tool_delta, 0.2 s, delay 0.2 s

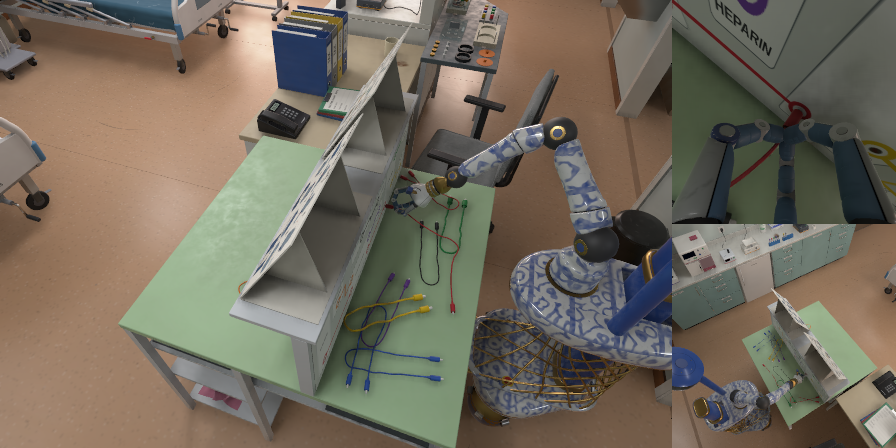R 214 1121 1061, -75 66 6, 9 1 100, 0, tips 0 -7 133, 6 3 131, -6 7 135. Base. Camera 1185, 0 75 66, 100 0 0

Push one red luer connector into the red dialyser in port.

R509504511499501499505t500515488i486492487m519485480 B500500500
